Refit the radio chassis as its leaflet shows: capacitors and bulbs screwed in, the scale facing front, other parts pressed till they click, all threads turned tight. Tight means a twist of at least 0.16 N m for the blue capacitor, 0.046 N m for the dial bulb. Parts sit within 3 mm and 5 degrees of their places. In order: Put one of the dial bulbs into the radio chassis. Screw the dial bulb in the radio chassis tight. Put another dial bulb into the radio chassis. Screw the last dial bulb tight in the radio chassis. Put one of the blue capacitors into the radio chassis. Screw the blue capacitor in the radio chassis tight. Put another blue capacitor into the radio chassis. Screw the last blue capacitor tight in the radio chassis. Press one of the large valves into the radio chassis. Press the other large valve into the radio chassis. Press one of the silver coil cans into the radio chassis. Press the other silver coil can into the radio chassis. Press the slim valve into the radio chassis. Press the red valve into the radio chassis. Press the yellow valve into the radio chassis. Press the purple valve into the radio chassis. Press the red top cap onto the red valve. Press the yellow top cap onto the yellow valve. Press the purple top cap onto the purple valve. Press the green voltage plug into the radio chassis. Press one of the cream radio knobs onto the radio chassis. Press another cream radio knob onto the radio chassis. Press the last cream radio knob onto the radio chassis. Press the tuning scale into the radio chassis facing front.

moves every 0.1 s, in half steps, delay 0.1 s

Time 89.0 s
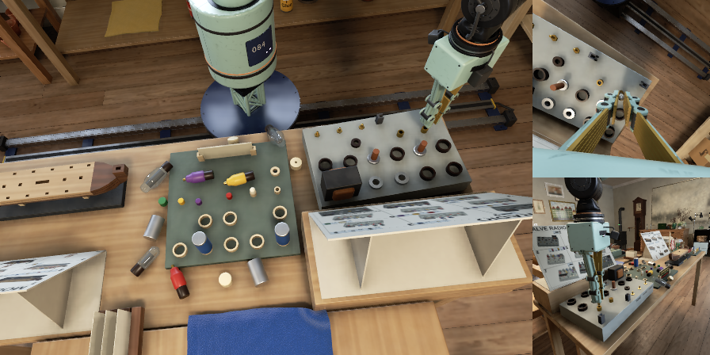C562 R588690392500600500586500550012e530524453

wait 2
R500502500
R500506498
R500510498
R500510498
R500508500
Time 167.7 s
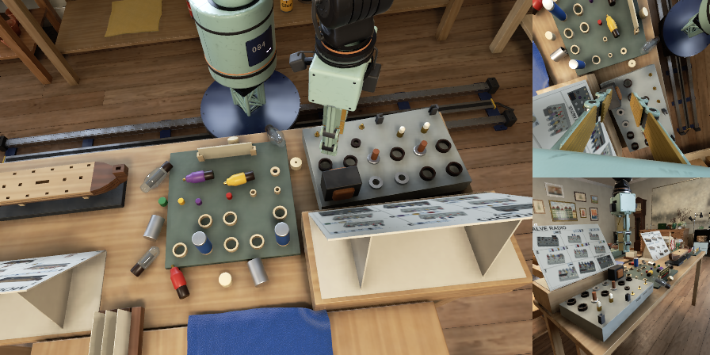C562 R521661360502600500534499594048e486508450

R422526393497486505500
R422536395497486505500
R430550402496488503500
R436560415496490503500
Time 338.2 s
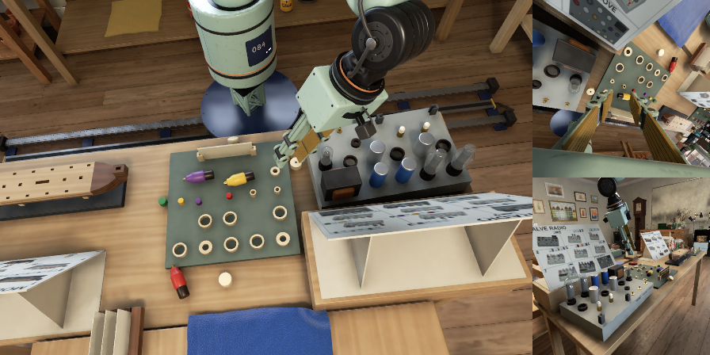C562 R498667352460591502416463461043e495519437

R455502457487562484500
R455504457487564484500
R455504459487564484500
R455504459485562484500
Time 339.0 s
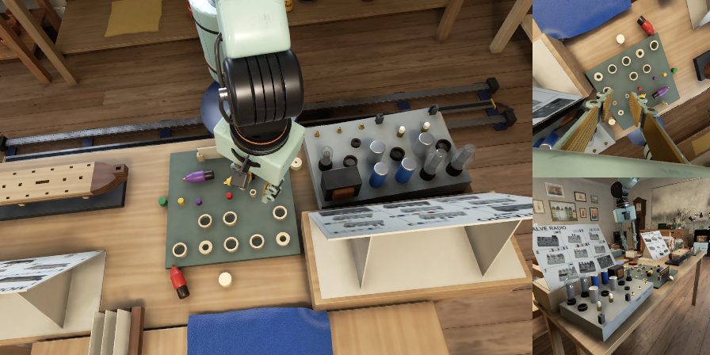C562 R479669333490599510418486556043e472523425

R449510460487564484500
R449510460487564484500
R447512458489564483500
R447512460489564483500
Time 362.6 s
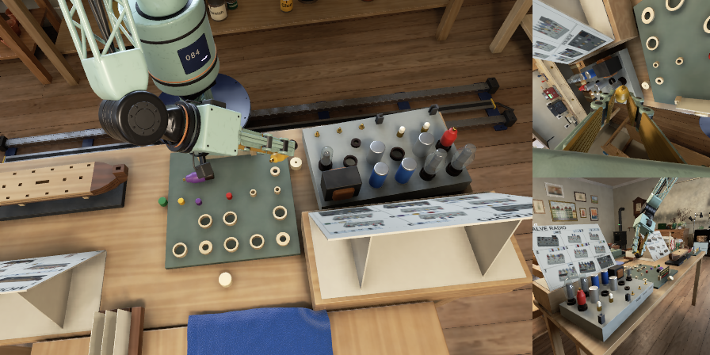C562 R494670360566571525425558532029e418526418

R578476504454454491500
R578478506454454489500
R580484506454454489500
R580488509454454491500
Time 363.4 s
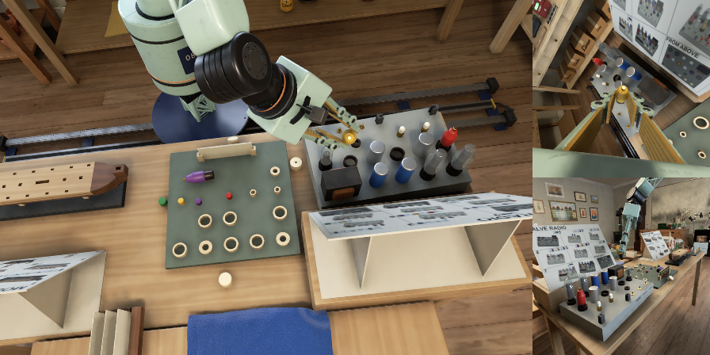C562 R529663363558579519446554435029e439522429

R582510519456452489500
R582518521456452489500
R578528522456452491500
R576536522458454492500
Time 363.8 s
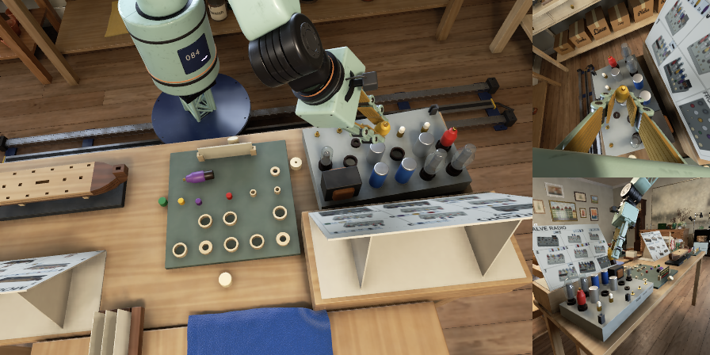C562 R547666367556581515481530407029e450523433

R568546522464460492500
R556552519470468493500
R537556514479478493500
R524556510485486496500
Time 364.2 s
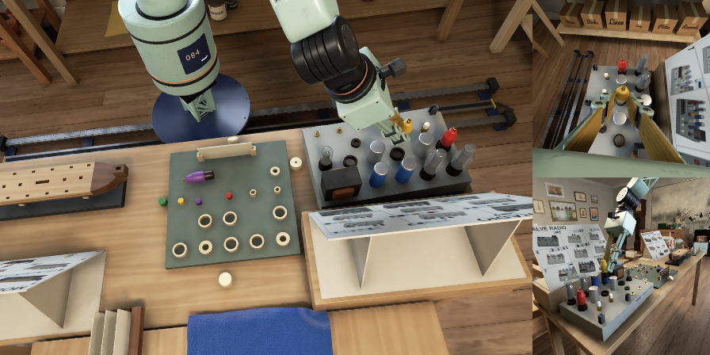C562 R561676372556582511511506401029e461528434

R511552506491492497500
R504546501
R500534500
R500522500
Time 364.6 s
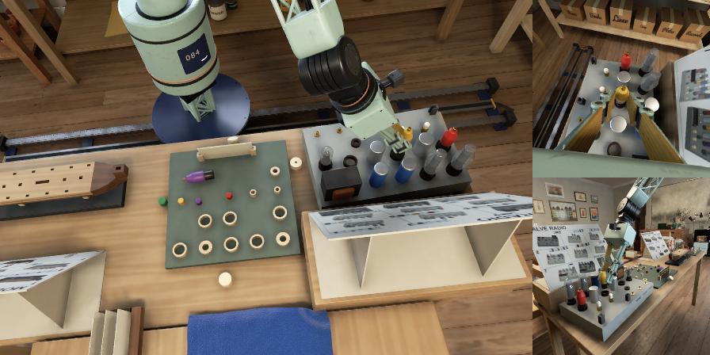C562 R564686373557582510516500401029e466533431

R498512500
hold
hold
hold
hold
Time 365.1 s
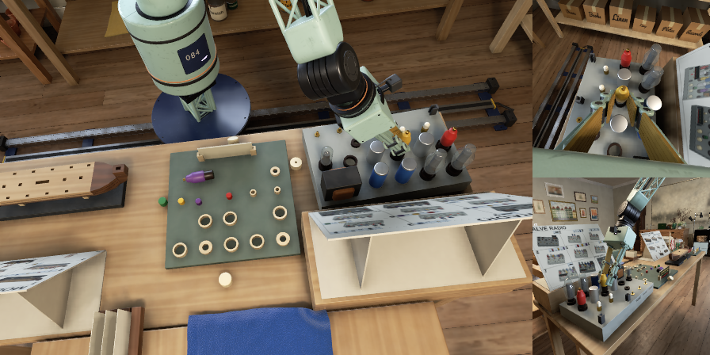C562 R564689373557582509516500401029e467534430

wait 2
R500502498
R500506498498500498500
R500510498
R498510498
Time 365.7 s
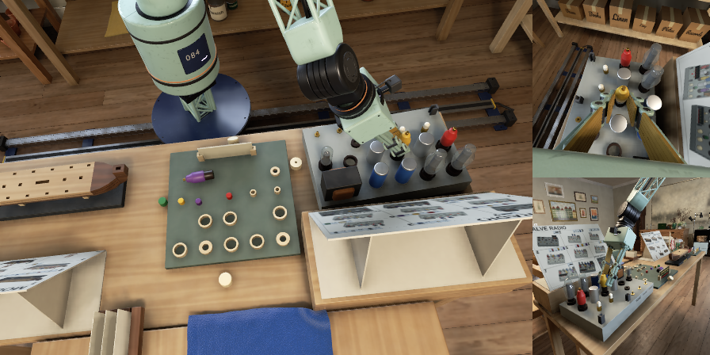C562 R564690373557582509516500401029e467535430

R500510498
R500508500
R500508500
R500508500
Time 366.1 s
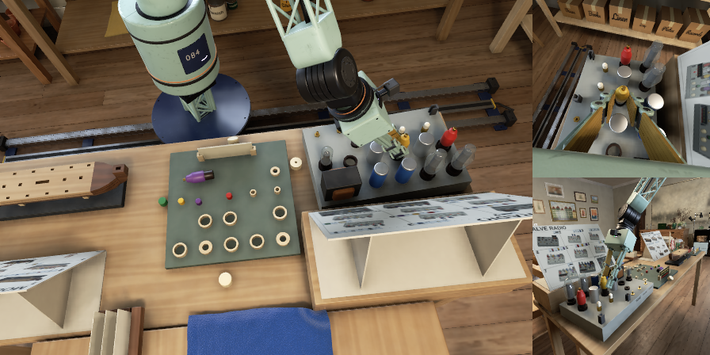C562 R564692373557582509516499401029e467536429

R500510500
hold
hold
hold
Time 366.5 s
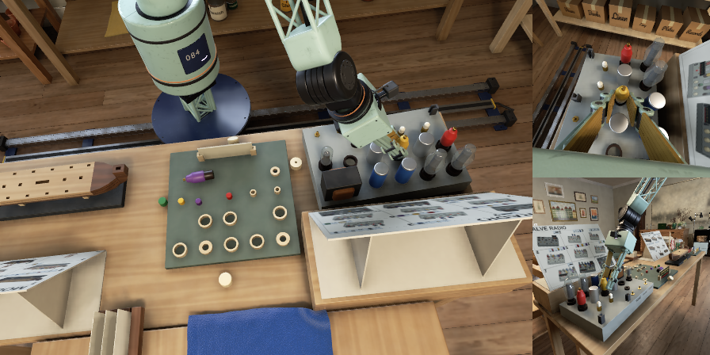C562 R564694373557582509516499401029e468537428

R500506500
R500510500
R500512500
R500514500
R500518500
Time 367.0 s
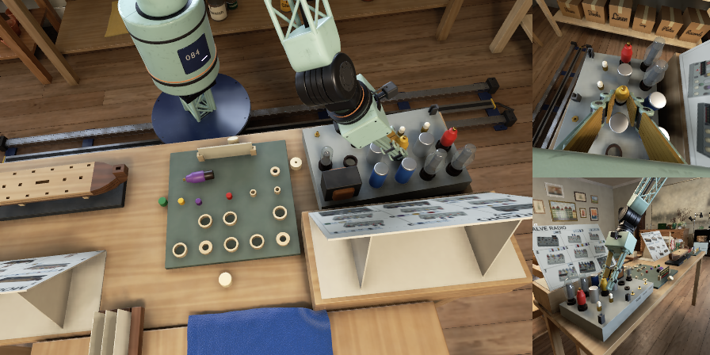C562 R564694373558581509516499401029e468537428

hold
R500520500
hold
hold
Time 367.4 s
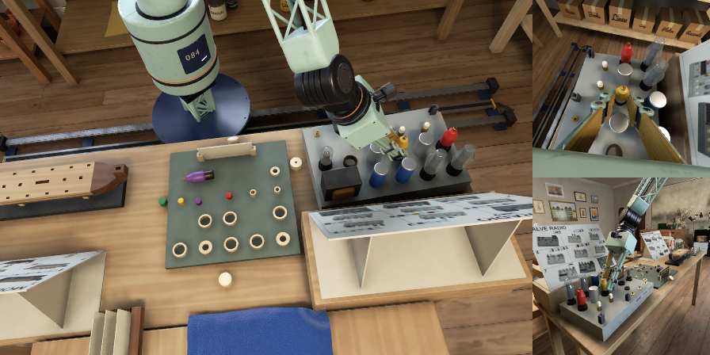C562 R564695373558581509516500401029e468538427

R500512500
R500506500
R500500500
R500498500
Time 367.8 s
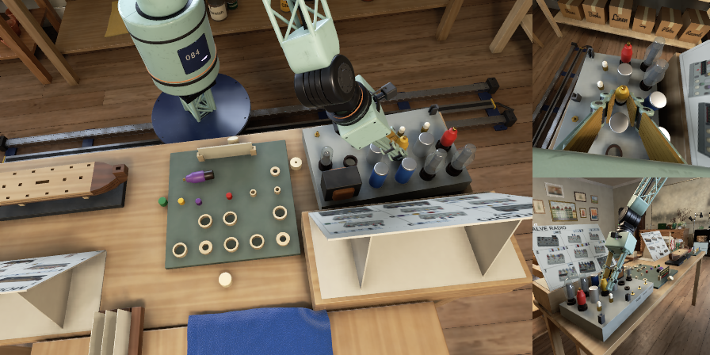C562 R564695373558581509516499401029e468538428

R500496500
hold
hold
R500500500
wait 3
R500500500500500500511
hold
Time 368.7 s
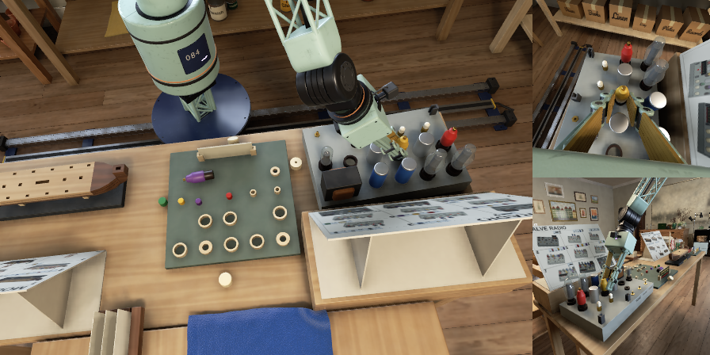C562 R564695373557582509516499401029e468537428

hold
hold
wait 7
R498500498
hold
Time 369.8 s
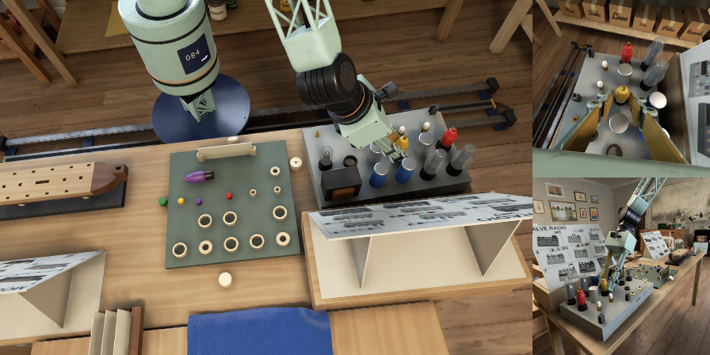C562 R564694373557582509516499401041e468537428

R500500500
hold
R500500500
R496492499
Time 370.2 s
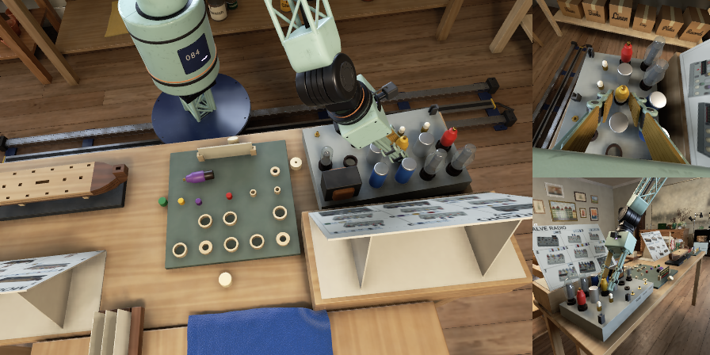C562 R564695373557582509516500401041e468537428

R489482498
R479466495
R469452495
R459440494
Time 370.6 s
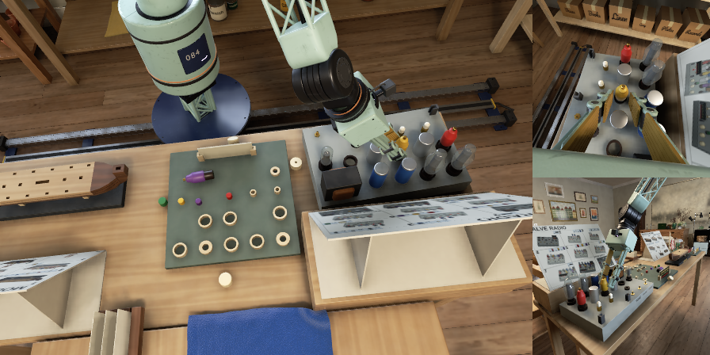C562 R561691372557582509516499401041e465535429

R454438493500500502503
R439438487
R424438480
R404444471500498502500
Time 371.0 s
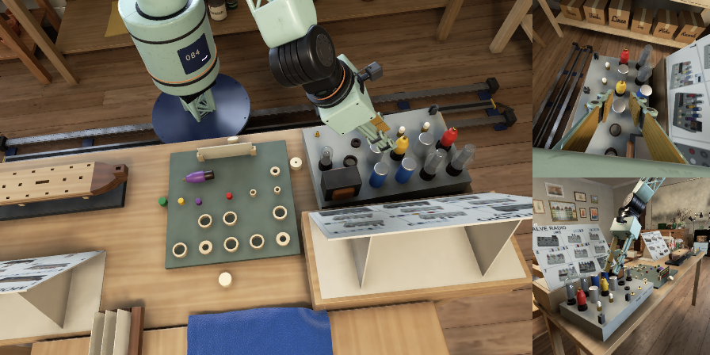C562 R551677370557582508515498401043e455525434

R391452467501498504500
R381464466501498504500
R377478465501498506500
R375488467
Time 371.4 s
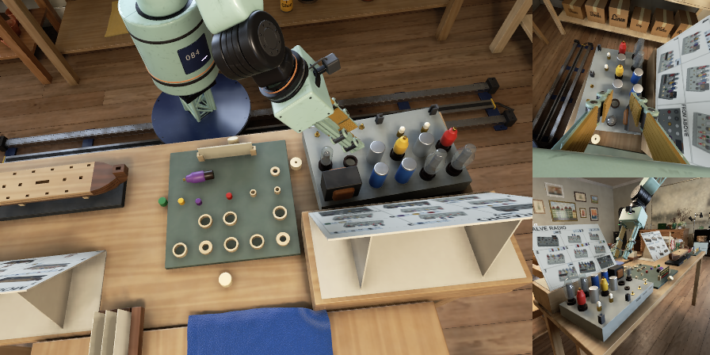C562 R528666364557582507516498401044e440518436

R372496472501498506500
R371502476
R371508480501500508500
R370516486
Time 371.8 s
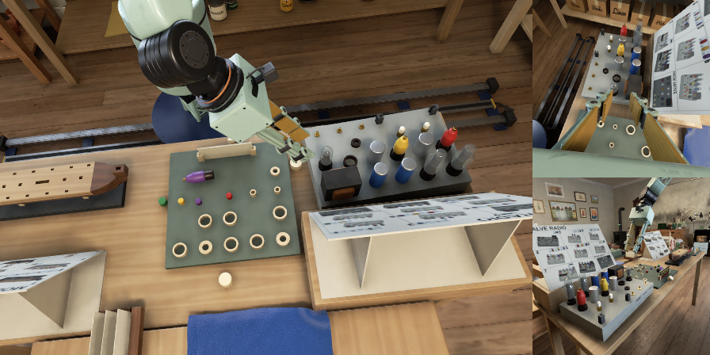C562 R500665357555583507516497401044e426514434

R371522494501498506500
R370530498501498506500
R373536506
R377544514501498506500
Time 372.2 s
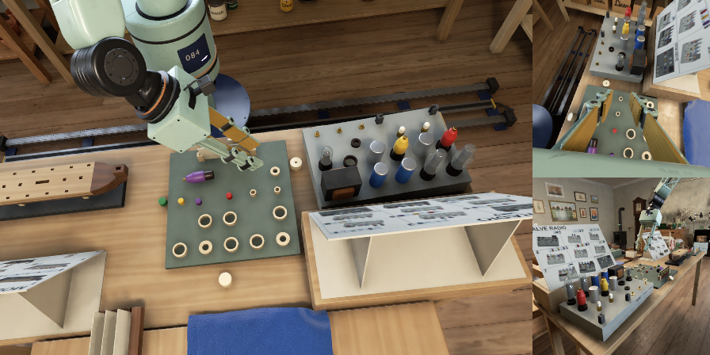C562 R472669356554584507516498401044e412514432

R380550521503498506500
R391558526
R401564526
R423566524
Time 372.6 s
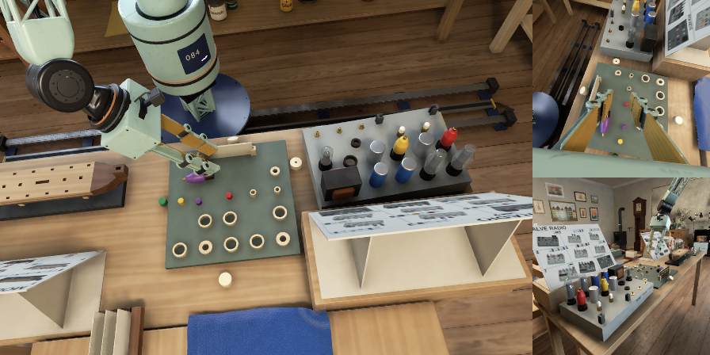C562 R446679360553584507517498401044e399516427

R443566521503498504500
R464562516
R479556509
R493542505
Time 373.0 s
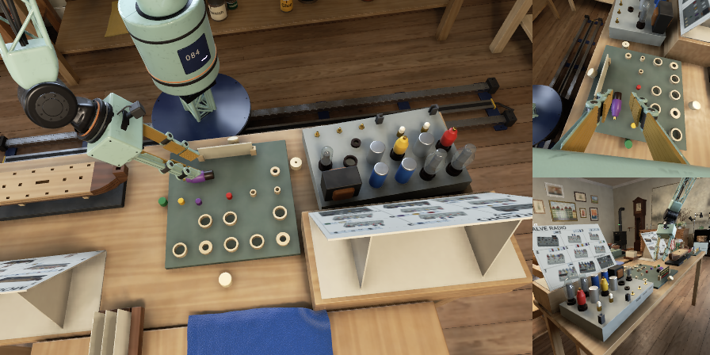C562 R433693364554584508517499402044e391522420

R496528503
R500514500
R500504500
hold
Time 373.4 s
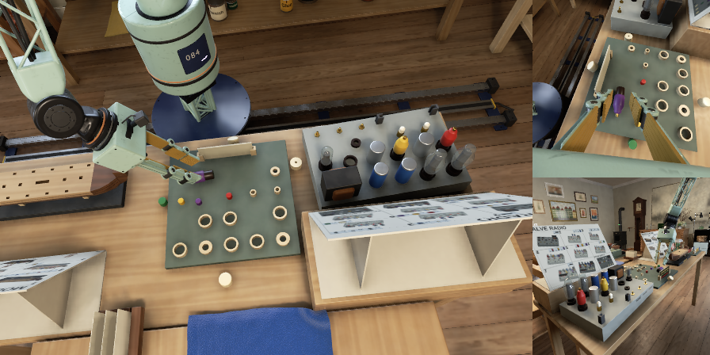C562 R432699365553584509518499402044e390525416

hold
hold
hold
hold
R500506500
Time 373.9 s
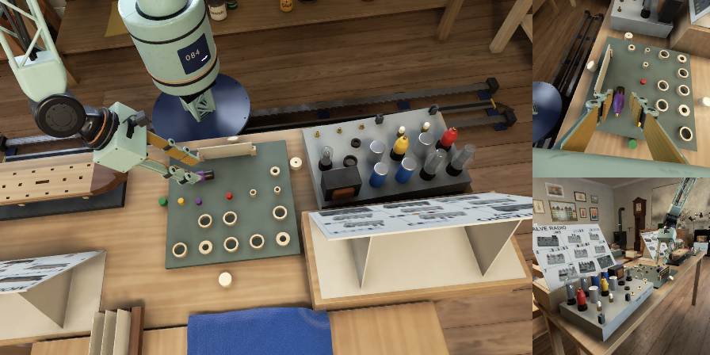C562 R432699365552585509518499402044e391525416

R500512502
R501524504
R501532504500500502500
R502538502
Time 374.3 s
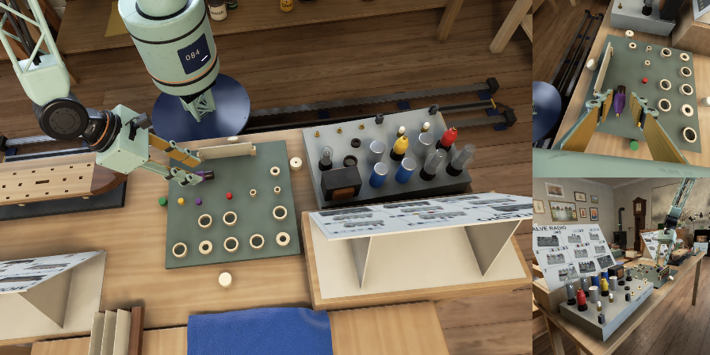C562 R432702365552585509518500402044e391527414

R502534500
R500524500
R498514500
R500506500
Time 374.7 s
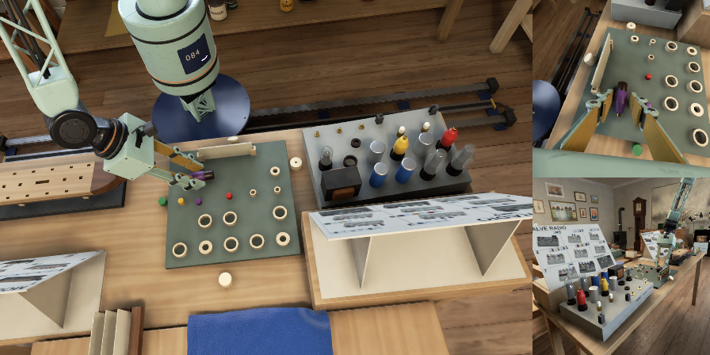C562 R433710365552585509518500402044e391531409

R500502500
hold
R500500500500500500460
R500500500500500500460
